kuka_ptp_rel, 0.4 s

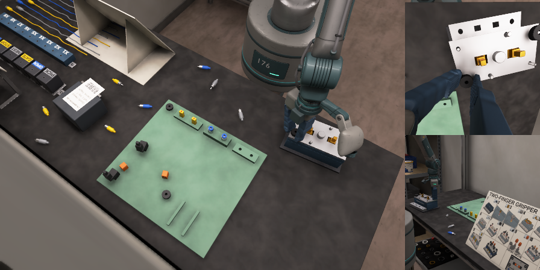R joints -24 27 121 10 26 39, 462 215 84, 6 11 -99, 40 91 13, 24. Torso joints 220. Base. Camera 948 195 810, -41 -27 -87, -53 85 -1

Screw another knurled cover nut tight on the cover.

PTP_REL {A1 -1.96, A2 -0.52, A3 1.10, A4 -14.01, A5 -2.62, A6 57.57}
GRIP(0.4)
